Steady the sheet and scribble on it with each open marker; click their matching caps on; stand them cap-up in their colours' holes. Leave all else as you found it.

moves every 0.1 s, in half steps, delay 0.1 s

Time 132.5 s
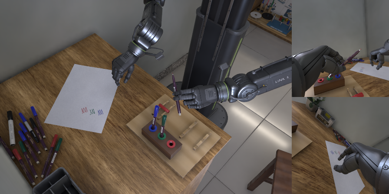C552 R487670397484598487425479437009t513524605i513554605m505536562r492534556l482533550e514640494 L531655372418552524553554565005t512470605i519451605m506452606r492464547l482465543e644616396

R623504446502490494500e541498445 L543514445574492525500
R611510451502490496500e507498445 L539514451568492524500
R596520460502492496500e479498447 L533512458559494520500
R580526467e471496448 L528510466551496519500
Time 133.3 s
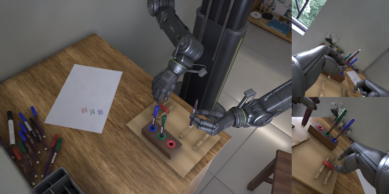C552 R521675382488599489431483430009t513524605i513554605m505536562r492534556l482533550e517639476 L543658356408505539539507592005t512470605i519451605m506452606r492464547l482465543e643611384

hold
hold
L498498502500500500500
hold
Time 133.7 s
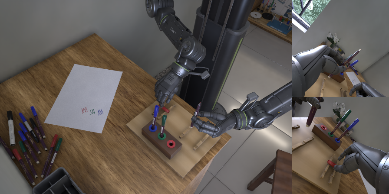C552 R522676381489599489431484430009t513524605i513554605m505536562r492534556l482533550e516639475 L544658355408501538538503592005t512470605i519451605m506452606r492464547l482465543e643611383

L500498502
hold
R498500504
hold
hold
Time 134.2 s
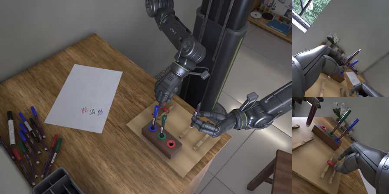C552 R522676382489599489431484430009t513524605i513554605m505536562r492534556l482533550e516639475 L544658355408501538538503592005t512470605i519451605m506452606r492464547l482465543e643611383

hold
R500506500
R500516500e490498493
R500522500e488498493
R500524502e490500495
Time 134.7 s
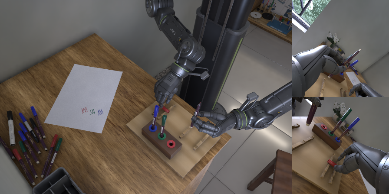C552 R522678381489599489431484429009t513524605i513554605m505536562r492534556l482533550e516639474 L544658355408501538538503592005t512470605i519451605m506452606r492464547l482465543e643611383

R500522502e492500495
R500518502e490498495
R500512502e490498495
hold
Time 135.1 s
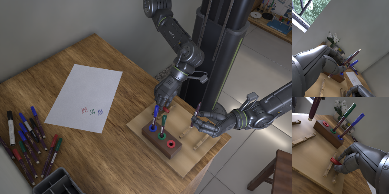C552 R522682381489599489431484430009t513524605i513554605m505536562r492534556l482533550e514639473 L544658355408501538538503592005t512470605i519451605m506452606r492464547l482465543e643611383

hold
hold
Rt500503500i500497500
Rt500505500i500495500
R500500504t500505500i500495500
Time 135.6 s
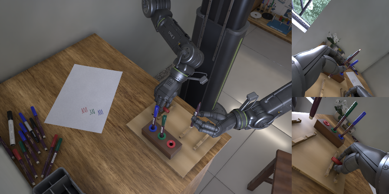C552 R522682381489599489431484430008t513524605i513554605m505536562r492534556l482533550e513638473 L544658355408501538538503592005t512470605i519451605m506452606r492464547l482465543e643611383

Rt500505500i501494500
Rt500505500i501494500 Lt499491497m499506497
Rt500503499i501496499
Rt500507497i501492496m500500498r500500498l500500499
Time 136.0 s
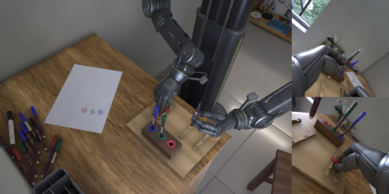C552 R522683381489599489431484430002t513528605i513550606m505536562r492534556l482533550e513639473 L544658355408501538538503592005t512470605i519451605m506452606r492464547l482465543e643611383

Rt501509497i502490496m500500497l500500498
Rt501510497i502489496r500500497
Rm500500497l501500498
Rm500500497r500500498l501501498
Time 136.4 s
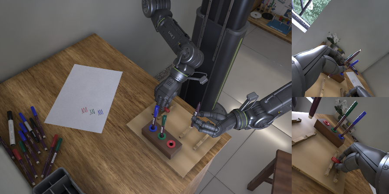C552 R522683381489599489431484430001t513529604i514549606m506536560r492533554l482533548e513639473 L544658355408501538538503592005t512470605i519451605m505452606r492464547l482465543e643611383

Rr500500498
hold
Rm500500497r500500498l500500498
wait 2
R500474502500492506500m500501498r500501498l500500498e512502507
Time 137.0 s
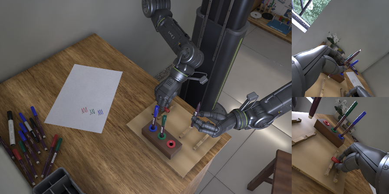C552 R522683382489599489431484430001t513529604i514549606m506537555r492533550l482534545e513639473 L544658355408501538538503592005t512470605i519451605m505452606r492464547l482465543e643611383

R502450502501484514500e515502513
R504438502504468526500e521504521
R504442502505456540500e520504525
R506442502505446550500t502510497m500500499r500501499l500501500e501504522
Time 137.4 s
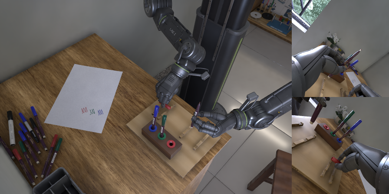C552 R522676381483598489438481424001t513529604i514548606m506538553r492534548l482534543e515639475 L544658355408501538538503592005t512470605i519451605m505452606r492464547l482465543e643611383

R510436499504442558500e491502519
R514424495504442562500e483502511
R517414491502442566500
R521404487502446568500i501490497r499501499
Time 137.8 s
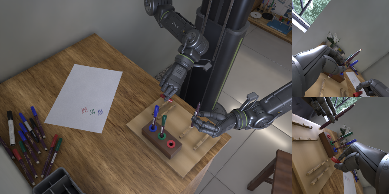C552 R523665381458589482474469408001t513529605i514548606m506538553r492535548l482535543e515639479 L544658355408501538538503592005t512470605i519451605m505452606r492464547l482465543e643611383

R523398485500448570500e477496487
R525394484496450570500e479496483
R525396482495452572500e468492476
R531404476493456575500
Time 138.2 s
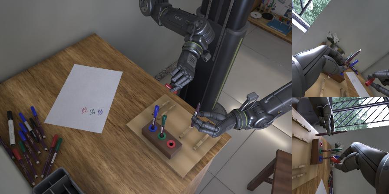C552 R526648377434567465517468407001t513529605i514548606m506538552r491536547l482535543e510639477 L544658355408501538538503592005t512470605i519451605m505452606r492464547l482465543e643611383

R536416468491458575500
R543436455488464571500
R549456447486468565500
R552478443486474557500
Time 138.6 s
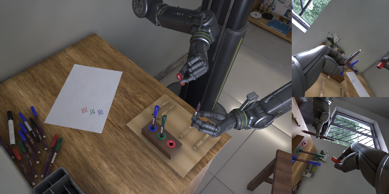C552 R532632371424533445551479417001t513529605i514548606m506538552r491536547l482535543e504637469 L544658355408501538538503592005t512470605i519451605m505452606r492464547l482465543e643611383

R552492443487478551500
R549502447489484541500
R541506453490488531500e513480449
R526506470493492518500
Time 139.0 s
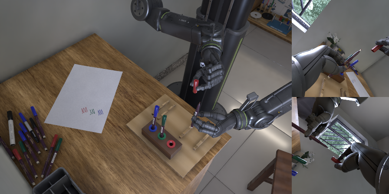C552 R541628361426504433566492426001t513529605i514548606m506538552r491536547l482535543e505633459 L544658355408501538538503592005t512470605i519451605m505452606r492464547l482465543e643611383

R513504487
hold
hold
hold
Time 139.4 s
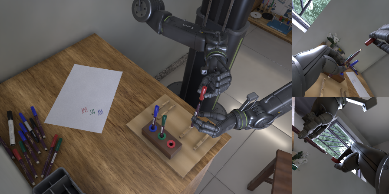C552 R544629356428496431569495428001t513529605i514548606m506538552r491536547l482535543e505631455 L544658355408501538538503592005t512470605i519451605m505452606r492464547l482465543e643611383

hold
R500504502508500497500t501508498i501491497
R498510504516500497500i501492497m500500501r500500501
R498514504t501507498m500500502l500500501
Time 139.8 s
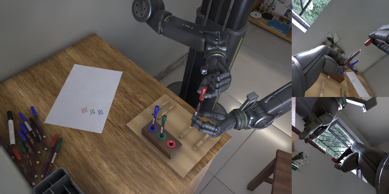C552 R544630356428498431569497428001t513529605i513548606m506538552r491536547l482535543e505631455 L544658355408501538538503592005t512470605i519451605m505452606r492464547l482465543e643611383

R498520504508500497500t501507498i501493498
R500526502t501506498i501494498m500500502r500499501l500499502
R500532502m500500502r500499502
R500536502
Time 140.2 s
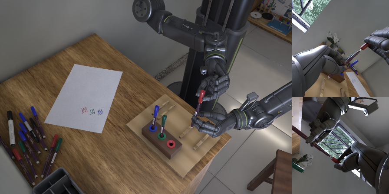C552 R544634357428503431569499428002t513529605i513549606m506537555r491535548l482534544e506632456 L544658355408501538538503592005t512470605i519451605m505452606r492464547l482465543e643611383

R500540504l501500501
R500536504m500500501 Li500505498m500505498
R500528504t500506499
R500516502
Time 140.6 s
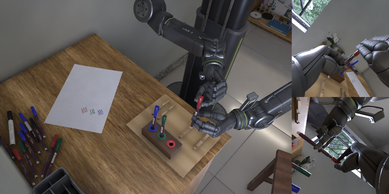C552 R544640357428503431569499428002t514529605i513548606m506537556r491535550l482534545e507632457 L544658355408501538538503592005t512470605i520452605m505452606r492464547l482465543e643611383

R500508502
Ri501495498r500500501
hold
hold
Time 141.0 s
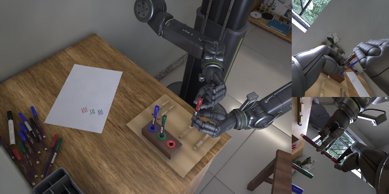C552 R544642357428503431569499428002t513528605i513548605m506537556r491535550l482534546e507633457 L544658355408501538538503592005t512470605i520452605m506452606r492464547l482465543e643611383

hold
Rt500503499i500497499
R500496502t500499500i500499500
R500494502502500500500i500501500
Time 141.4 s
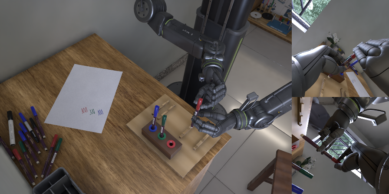C552 R544642357428503431569499428002t513528605i513549605m506537556r491535551l482534546e507633457 L544658355408501538538503592005t512470605i520452605m506452606r492464547l482465543e643611383

R500488502506500500500t500498500i500502500 Lt501490497
R498474502514500499500t500498500i500503500
R496462502520498499500t500497500i500503500 L498498502
R488454497524498500500t500495500i499505500m500500502r500500501l500500501e485490481 L488500497
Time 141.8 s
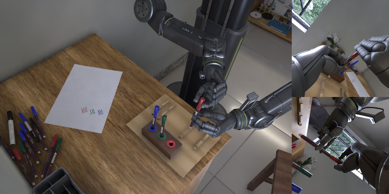C552 R544640356428506431569503428006t513526605i513551605m506537556r491535551l482534546e507633457 L544658355408501538538503592005t512470605i520452605m506452606r492464547l482465543e643611383

R477454489524498500500m500499503r500499503l500499502e470480468 L475500490
R461464484t500498499m500499504l500499502e454472463 L463502480
R449478481510500499500r500499503l501499502e448474473 L454502473
R441494480504500500500i500501500l501499502e443472480 L452504467
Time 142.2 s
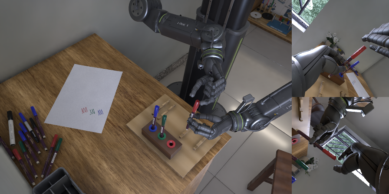C552 R540633354429515431570512430011t513522605i513555605m506536560r491534553l482533548e503630453 L540658353408501538538503592005t512470605i520452605m506452606r492464547l482465543e640613382

R439502480m499500502l500500501e443472482 L452502465500500500500
R445508479r500500501l500500501e451474487 L458504467
R453510481 L464504468
R467514484 L474508476
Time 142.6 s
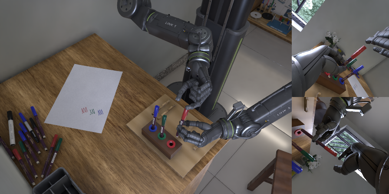C552 R530634350429516432570512430011t513522604i513556605m505536562r492534555l482533549e493625450 L532659347408500539539503592005t512470605i520452605m506452606r492464547l482465543e633617379

R477516487 L481510483
hold
hold
hold
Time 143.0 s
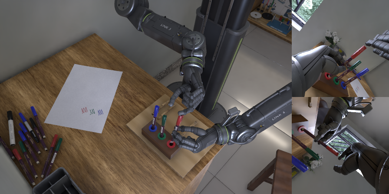C552 R526636348429516432570512430011t513522604i513556605m505536562r492534555l482533550e491624449 L529661344408501539539503592005t512470605i520452605m506452606r492464547l482465543e629618377

R500500502
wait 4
L498498504
R502496504
hold
hold
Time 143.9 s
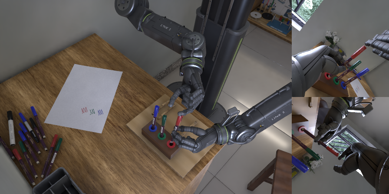C552 R526636348429516432570512430011t513522604i513556605m505536562r492534555l482533550e491624449 L528661344408501538538503592005t512470605i520452605m506452606r492464547l482465543e629619377

hold
R498500502 L500498502502500494500
R496502502 L502498500503500490500
R496506502 L502500500
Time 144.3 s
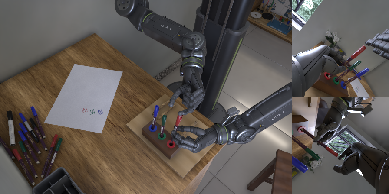C552 R526636348429516432570512430011t513522604i513556605m505536562r492534555l482533550e491624449 L528661344408502538538502592005t512470605i520452605m506452606r492464547l482465543e629619377

R498510502 L502502500
R500514502
R500518502
R500518502
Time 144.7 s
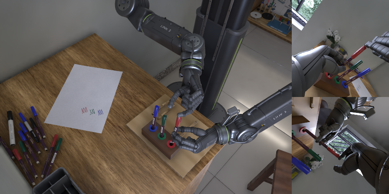C552 R526638348429516432570512430011t513522604i513556605m505536562r492534555l482533550e491625450 L529661343408504538538500592005t512470605i520452605m506452606r492464547l482465543e630617376

R500518504 L500498504t502490497i498505498
R500516504
R498514502
R496506502
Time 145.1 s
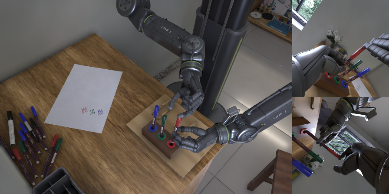C552 R526639348429515431570511430011t513522604i512556605m505536562r492534555l482533550e492625450 L529661344408504538538500592005t512470605i519452605m506452606r492464547l482465543e630617376

R496494502
R496482502
R498472502
R500472502
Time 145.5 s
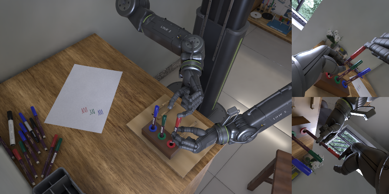C552 R526638348429516431570512430011t513522604i513556605m505536562r492534555l482533550e492625450 L529661343408504538538500592005t512470605i519452605m506452606r492464547l482465543e630618376

hold
hold
hold
hold
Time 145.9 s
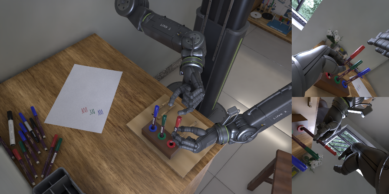C552 R526635348429516432570512430011t513522604i513556605m505536562r492534555l482533550e491624449 L529661344408504538538500592005t513470605i519452605m506452606r492464547l482465543e630617377

L496496498
L494494494496500500500
L492494493494500500500
L492496495494500500500
L494500496
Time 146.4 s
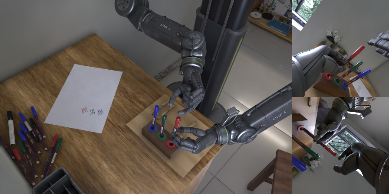C552 R526635348429516432570512430011t513522604i513556605m505536562r492534555l482533550e491624449 L528661343408505538539501592005t513470605i519452605m506452606r492464547l482465543e629618376

L496504500
L498508502
L500508502t500490497i500504499
hold
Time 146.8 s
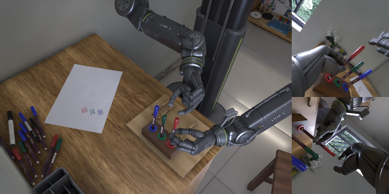C552 R526635348429516432570512430011t513522604i513556605m505536562r492534555l482533550e491624449 L527661342408505538539503592005t513470605i519452605m506452606r492464547l482465543e628618376

hold
hold
hold
L500504504
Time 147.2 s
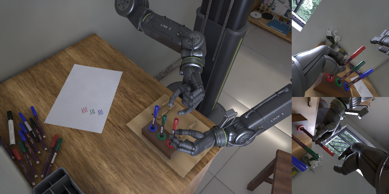C552 R526635348429516432570512430011t513522604i513556605m505536562r492534555l482533550e491624449 L527662342408505538539503592005t512470605i520451605m506452606r492464547l482465543e627619376

L500512504
L498520504
L498524502
L500526502
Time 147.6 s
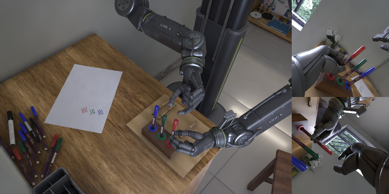C552 R526635348429516432570512430011t513522604i513556605m505536562r492534555l482533550e491624449 L527665342408505538539503592005t512470605i520451605m506452606r492464547l482465543e626619376

L500524502
L500518502
L500514502
hold
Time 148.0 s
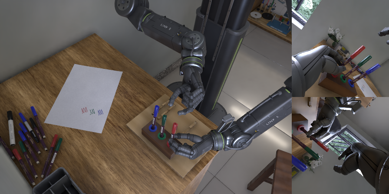C552 R526635348429516432570512430011t513522604i513556605m505536562r492534555l482533550e491624449 L527669342408505538539503592005t512470605i520451605m506452606r492464547l482465543e624621376

hold
hold
R518496527500500498500 Lt500493498i499504499m500504498
R533492552500502496500e507516520 Lt500498499i500501499m500501499
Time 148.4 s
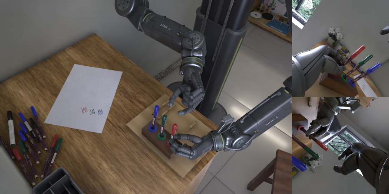C552 R526635348429516432570512430011t513522604i513556605m505536562r492534555l482533550e491624449 L527669342408505538539503592005t512470605i520451605m506452606r492464547l482465543e623622377

R534496588501508490500e505528542 L502498502t500501500i500499500m500499500
R517502609505514482500 L506498502t500501500i500498500m500499500
R494510621506518476500 L526492494498500498500t500502500i500498500m500498500
R480516622506520474500e509544606 L550484491496496496500t500502500i500497500m500497500
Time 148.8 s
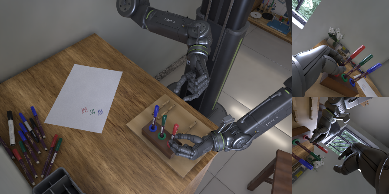C552 R530635362427522435568508427011t513522604i513556605m505536562r492534555l482533550e492628455 L528669342408505538539503592009t513472605i520450605m506450606r492464547l482465543e623622377

R475516612504522476500e521542613 L574472495489490491500t500505500i500494500m500493500r500501501l500500501
R476514600505520478500e533538612 L589460508485482483500t500506499i500494500m500493499r500502503l501502502
R481512581503518482500e528528594 L594450522481478477500i500496500r500501505l500501503
R484510565501514486500e527520576 L588446530480476473500m499498499r500501503l501502504
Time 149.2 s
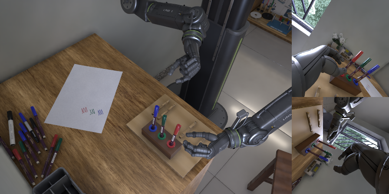C552 R526638380425535444560502420011t513522604i513556605m505536562r492534555l482533550e494635473 L540665341406514531532506594020t512476604i520444605m506444605r492466549l482466544e633616378

R489506543501510490500e519512549 L578450531480478475500t500501500r500500502l500501505
Re512506525 L568456528483480477500r500500502
R497500508 L560462522487484481500m500501500
L549470517489486483500r500500502
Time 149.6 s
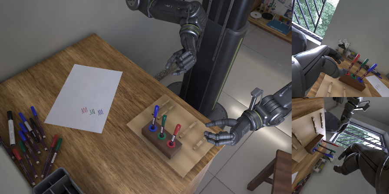C552 R525640387424540448556499417011t513522604i513556605m505536562r492534555l482533550e497638483 L553658345406531517522512597023t512478604i520443605m505443605r492466552l482468549e649608391

L531480512r500500502
Ll500500501
L504496504r500500502
hold
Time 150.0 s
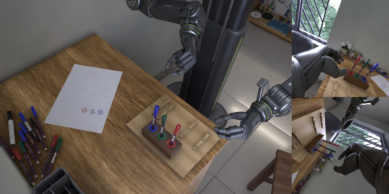C552 R525640387424540449556499417011t513522604i513556605m505536562r492534555l482533550e497638483 L558655347408537512518514597022t512478604i520443605m505444605r492466554l482468550e655605400

hold
hold
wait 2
L496500502
hold
